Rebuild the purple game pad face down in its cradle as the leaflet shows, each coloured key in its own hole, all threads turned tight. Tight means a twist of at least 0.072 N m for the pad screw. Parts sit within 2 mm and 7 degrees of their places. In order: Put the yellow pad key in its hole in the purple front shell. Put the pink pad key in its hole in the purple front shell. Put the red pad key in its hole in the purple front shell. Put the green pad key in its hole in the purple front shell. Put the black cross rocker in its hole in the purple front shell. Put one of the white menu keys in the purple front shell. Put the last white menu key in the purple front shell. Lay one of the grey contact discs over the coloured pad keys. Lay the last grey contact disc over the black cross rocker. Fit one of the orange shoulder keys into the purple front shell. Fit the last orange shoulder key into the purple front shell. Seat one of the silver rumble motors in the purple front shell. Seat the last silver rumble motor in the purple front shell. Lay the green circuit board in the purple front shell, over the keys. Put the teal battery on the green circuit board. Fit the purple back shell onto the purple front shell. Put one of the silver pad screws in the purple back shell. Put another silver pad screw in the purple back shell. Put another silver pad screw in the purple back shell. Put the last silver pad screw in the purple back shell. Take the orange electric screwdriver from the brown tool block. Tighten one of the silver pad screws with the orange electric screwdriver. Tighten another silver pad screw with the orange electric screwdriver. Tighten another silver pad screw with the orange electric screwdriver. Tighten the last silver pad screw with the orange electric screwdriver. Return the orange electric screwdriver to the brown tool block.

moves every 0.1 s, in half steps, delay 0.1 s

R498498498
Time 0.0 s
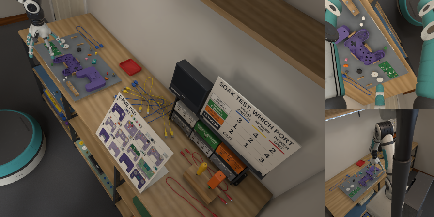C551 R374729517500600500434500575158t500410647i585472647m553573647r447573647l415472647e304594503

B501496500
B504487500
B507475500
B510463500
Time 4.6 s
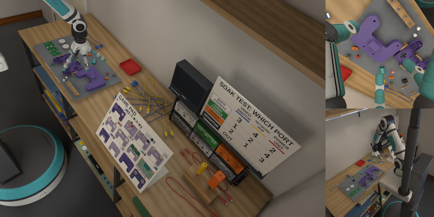C551 R426742512500600500452500587086t500443647i613463629m528539647r472539647l387463629e365603485

R499518538502510498500t500509500m493491489r507491489
R501518538502508500500t500510499m494491489r506491489
R501516536500508500500t500511495m494492493r506492493
R499516538500510500500t500511491m494492497r506492497
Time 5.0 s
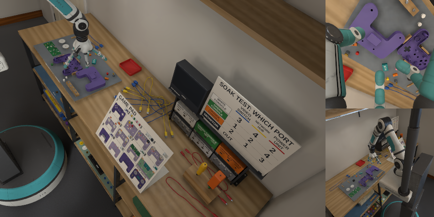C551 R426746520500600500458500591058t500454646i613463629m519527635r481527635l387463629e367607490

R499516538502510500500t500511489m494492499r506492499
R499518536502508500500t500510491
R501516536500508500500t500510494m497495499r503495499
R501516538500510500500t500508498m497496500r503496500
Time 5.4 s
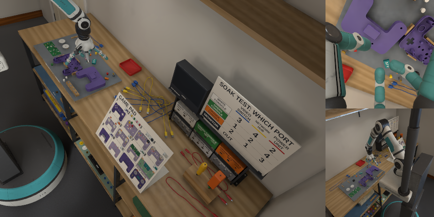C551 R426751529500600500465500594035t500469634i613463629m513518633r487518633l387463629e369611495

R501518538500510500500t500507499
R499518538502508498500t500505500
R499516536502508498500t500506500
R501516536500510500500t500505500
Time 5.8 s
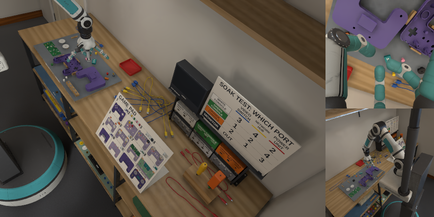C551 R426754537500600500471500596025t500477633i613463629m511515633r489515633l387463629e371615499

R501518538500510500500t500501499i500500501m499498499r501498499l500500501
R501516538502510500500t500503497i498501502m497496497r503496497l502501502
R499516536502510500500t500501500i500500501m500500499r500500499l500500501
R501516536500508500500m501501501r499501501
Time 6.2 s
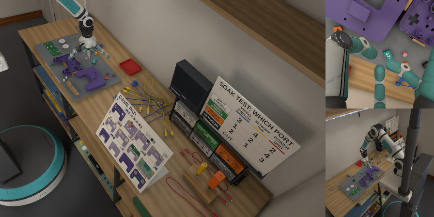C551 R427758546500600500478500598020t500480632i613463629m510514632r490514632l387463629e372620505

R501516538500508500500
R501518538502510500500m501501501
R501518536502510500500
R499516536500508500500
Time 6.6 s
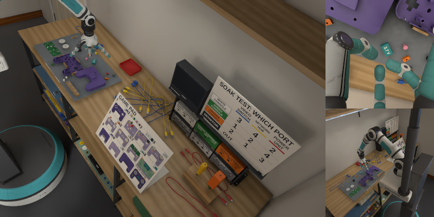C551 R427763555500600500485500599020t500482632i613463629m511514633r489514633l387463629e373626510

R499516536500508498500
R501516538502510498500
R501516538502510500500
R501518536500510500500
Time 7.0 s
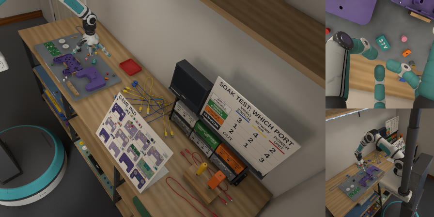C551 R427767564500600500492500600021t500482632i613463629m511515633r489514633l387463629e374632515

R501518536500508500500
R501516538502508500500
R501516536502510500500
R501516536500510500500
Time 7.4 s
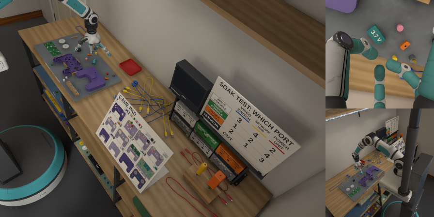C551 R427771573500600500499500600021t500482632i613463629m511515633r489514633l387463629e374639520

R501516538500508500500
R501516536502508498500
R501516536502510498500
R499516534500510500500
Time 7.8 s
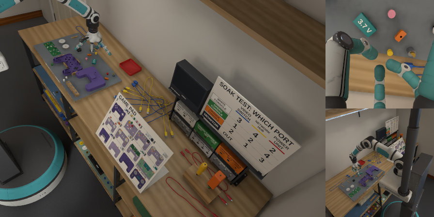C551 R428775582500600500507500600021t500482632i613463629m511515633r489514633l387463629e374647524

R501514532500508500500
R501512526502506500500
R499510520502506500500
R500508512
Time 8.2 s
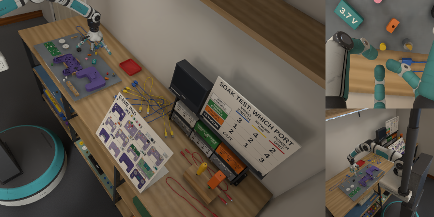C551 R428779590500600500514500599021t500482632i613463629m511515633r489514633l387463629e373657528

R500506504
R500506498
hold
hold
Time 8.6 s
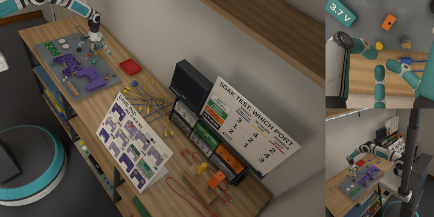C551 R428781591500600500515500599021t500482632i613463629m511515633r489514633l387463629e373658528

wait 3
R500496496
R500496494
hold
hold
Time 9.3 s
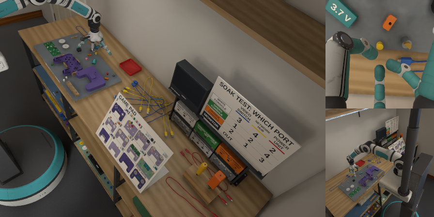C551 R428781591500600500515500599021t500482632i613463629m511515633r489514633l387463629e374658528

R498498498
hold
R498508498
R500522498
R500532498
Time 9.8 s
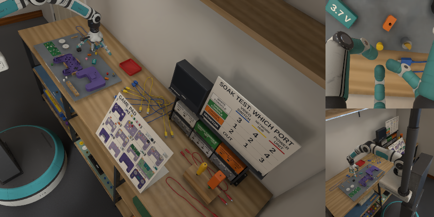C551 R428783591500600500515500599021t500482632i613463629m511515633r489514633l387463629e374660529

R500536498
R498530498
R498520498
R500508498
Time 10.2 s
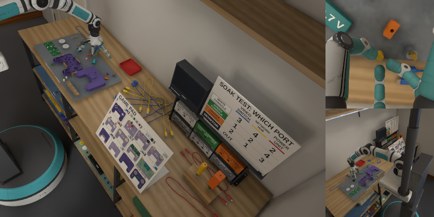C551 R428790591500600500515500599021t500482632i613463629m511515633r489514633l387463629e374666529

hold
hold
Rt500503500m498498500r502498500
Rt500505500m497496500r503496500
Rt500505500m497496500r503496500
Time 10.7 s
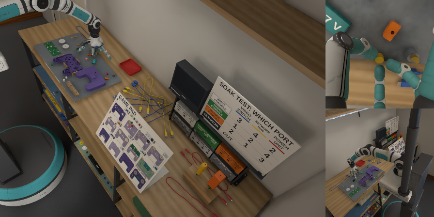C551 R428791591500600500515500599018t500483633i613463629m510514633r490514633l387463629e374667529

Rt500505500m497496500r503495500
Rt500505500m497496500r503495500
Rt500505500m497496500r503495499
Rt500501499m499499499r501499498
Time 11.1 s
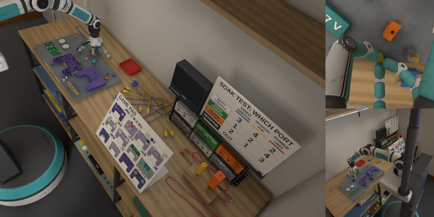C551 R428790591500600500515500599008t500488633i613463629m507510634r493509634l387463629e374666529

Rt500502497i497501503m498498497r502498497l503501503
Ri495502504l505502504
Ri495502504l505502504
Ri496501503l504501503
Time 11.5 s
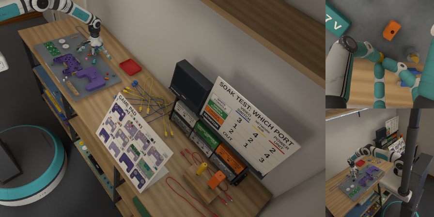C551 R428791591500600500515500599008t500488633i610464631m507510633r492509633l390464631e374666529

Ri495502504l505502504
hold
R500494496i496501503l504501503
R498482496
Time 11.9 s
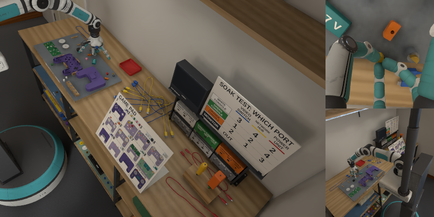C551 R428790591500600500515500599008t500488633i604467637m507509633r493509633l396467637e374666529

R492468494500504500500
R474452487500510500500
R455448479500516500500
R431460468500522500500
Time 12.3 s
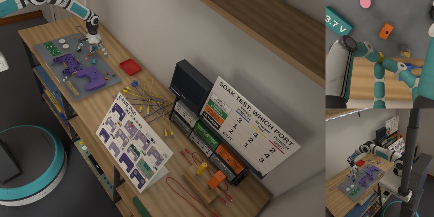C551 R422782589500600500522500598008t500488633i603466637m507509633r493509633l397466637e372653528

R413478460500526500500
R405490457500526500500
R407498457498526502500
R407500457498526502500
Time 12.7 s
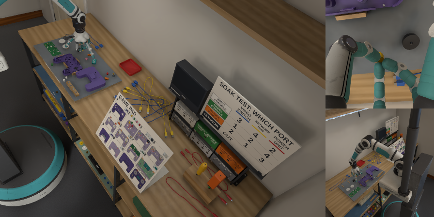C551 R402779580501600500541500591008t500488633i603466637m507509633r493509633l397466637e364637528

R413502460500524502500t500503498i499501501r502499499l501501501
R425504466500520500500
R443508472500516500500
R461508481500512502500
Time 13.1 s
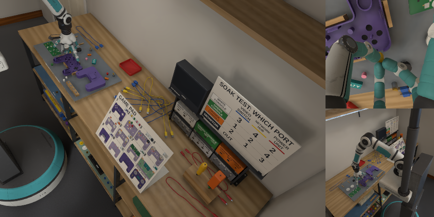C551 R385780573501600500555500583008t500488633i602467638m507510633r493509633l398467638e357630528

R476508487500508502500
R490508492
R498506496
R500504498
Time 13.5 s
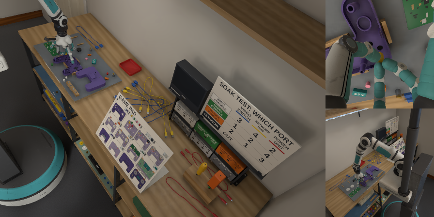C551 R382783571500600500558500581008t500488633i602467638m507510633r493509633l398467638e356631529

hold
hold
R500506498
R498514498
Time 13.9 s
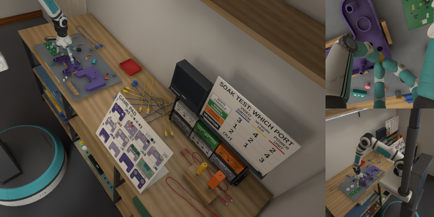C551 R382784571500600500558500581008t500488633i602467638m507510633r493509633l398467638e357632529

R498518498
R500518498
R500514496
R500508496t500502498m499499498r502499499
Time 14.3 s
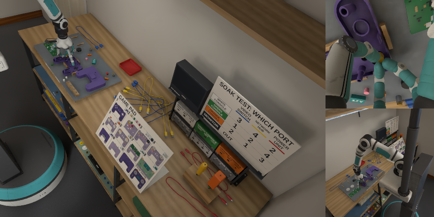C551 R382788571500600500558500581008t500488633i602467638m507510633r493509633l398467638e357635531

R500502498t500501500m500499500r501500500
R500500498t500499500m500501500r499500500
Rr499500500
Rt500498500m501501500r499501500
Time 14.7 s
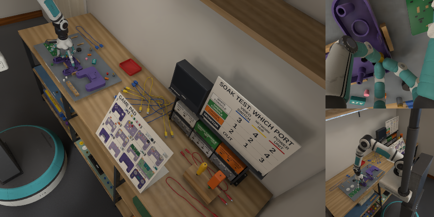C551 R382788571500600500558500581009t500488633i602467638m508510633r492510634l398467638e358635531

Rt500496500i505498496m502503499r498503499l495498496
Rt500497500i508497494m502502500l492497494
Ri509497493l491497493
Ri506498495r500501500l494498495
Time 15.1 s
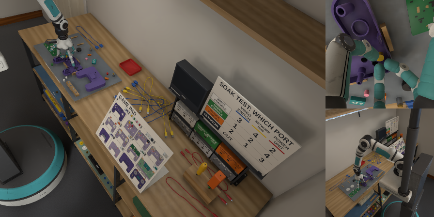C551 R382788571500600500558500581015t500484633i609465633m509512633r490512633l391465633e358635531

Ri503499497l497499497
hold
Ri502499498l498499498
Ri503499497l497499497
R500496498t500498500m501502500r499502500
R500486498
R502476498500506500500
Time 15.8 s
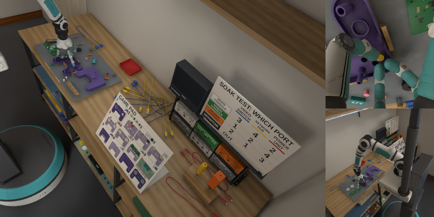C551 R382788571500600500558500581016t500484633i611464631m510513633r491513633l389464631e358635531

R508472498500526500500
R516476496500548500500
R524482499500564500500
R530486499500572500500
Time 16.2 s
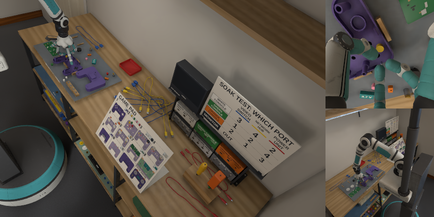C551 R384783572500600500573500568020t500482633i611464631m510514633r490514633l389464631e357632529

R532488499500574500500
R534492499500574500500
R534496499500574500500
R534496499500574500500
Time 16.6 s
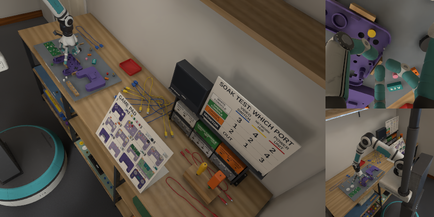C551 R391781572500600500598500518020t500482633i611464631m510514633r490514633l389464631e360632527

R534496501500576498500
R532496499500576498500
R532498499502574500500
R534498499502574500500
